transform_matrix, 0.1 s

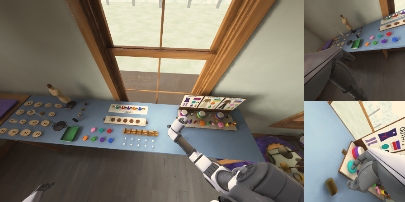R 349 -467 63, -31 -23 -92, 62 -78 -1, 19, tips 15 22 125, 22 69 126, 5 43 74, -11 40 66, -27 37 60. L 430 400 239, 0 0 -100, -100 0 0, 96, tips 15 12 123, 26 -105 124, 5 -106 125, -16 -106 122, -40 -102 103. Base. Camera 219 -43 908, 47 -35 -81, -59 -81 0
right matrix: 0.718 0.624 -0.308 0.349 0.580 -0.781 -0.230 -0.467 -0.384 -0.013 -0.923 0.063; gripper: 0.019; thumb: 0.015 0.022 0.125; index: 0.022 0.069 0.126; middle: 0.005 0.043 0.074; ring: -0.011 0.040 0.066; little: -0.027 0.037 0.060
left matrix: 0.000 -1.000 0.000 0.430 -1.000 0.000 0.001 0.400 -0.001 0.000 -1.000 0.239; gripper: 0.096; thumb: 0.015 0.012 0.123; index: 0.026 -0.105 0.124; middle: 0.005 -0.106 0.125; ring: -0.016 -0.106 0.122; little: -0.040 -0.102 0.103
base: 0.000 0.000 0.000

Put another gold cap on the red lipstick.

right matrix: 0.784 0.491 -0.381 0.347 0.430 -0.871 -0.237 -0.457 -0.448 0.022 -0.894 0.063; gripper: 0.009; thumb: 0.016 0.028 0.123; index: 0.022 0.064 0.124; middle: 0.005 0.043 0.073; ring: -0.012 0.040 0.066; little: -0.027 0.037 0.059
left matrix: 0.000 -1.000 0.000 0.430 -1.000 0.000 -0.001 0.400 0.001 0.000 -1.000 0.239
